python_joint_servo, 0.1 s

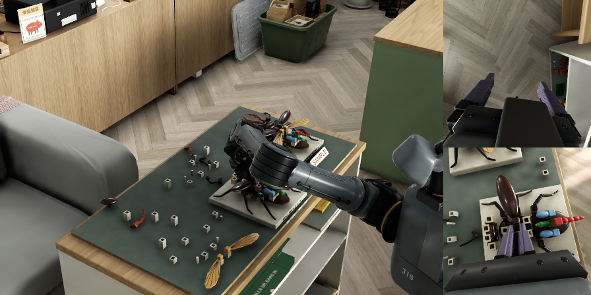R joints 120 13 93 111 37 35 102, 116 -694 937, -46 -20 -86, -41 91 1, 13. L joints 22 -10 -37 90 13 -114 26, 462 -37 707, 0 0 -100, 0 -100 0, 94. Torso joints 251. Base. Camera 1135 634 2110, -47 -70 -54, -84 55 2
right.servo_j([2.103, 0.220, 1.626, 1.936, 0.643, 0.617, 1.786])
right.gripper.move(0.013)
left.servo_j([0.388, -0.181, -0.643, 1.570, 0.229, -1.996, 0.450])
left.gripper.move(0.094)
torso.move(0.251)
base.move(0.000, 0.000, 0.000)

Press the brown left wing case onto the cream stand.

right.servo_j([2.083, 0.239, 1.646, 1.943, 0.634, 0.584, 1.787])
right.gripper.move(0.000)
left.servo_j([0.383, -0.178, -0.645, 1.577, 0.229, -1.999, 0.451])
